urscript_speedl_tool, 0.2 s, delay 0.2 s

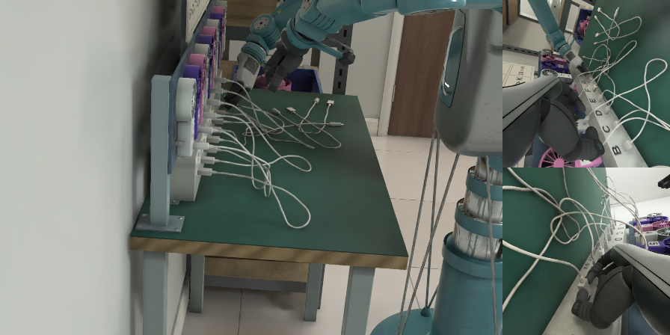R -32 563 1713, -57 82 -2, 2 -1 -100, 5, tips 18 32 107, 18 60 108, 7 45 62. L 54 404 1360, -50 87 -3, 5 -1 -100, 18, tips 17 -24 106, 17 -70 108, 7 -44 75. Base. Camera 605, 2 39 92, 100 -6 0

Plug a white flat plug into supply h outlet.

speedl(in_tool([-0.008, 0.007, 0.007, 0.00, 0.00, 0.00]), a=5) # right
rq_move(255) # right
set_thumb([0.000, 0.000, 0.000]) # right
set_index([-0.002, 0.005, 0.000]) # right
set_middle([0.000, 0.000, 0.000]) # right
speedl(in_tool([0.000, 0.000, 0.000, 0.00, 0.00, 0.00]), a=5) # left
rq_move(208) # left
set_thumb([0.000, 0.000, 0.000]) # left
set_index([0.000, 0.000, 0.000]) # left
set_middle([0.000, 0.000, 0.000]) # left
set_base([0.000, 0.000, 0.00])
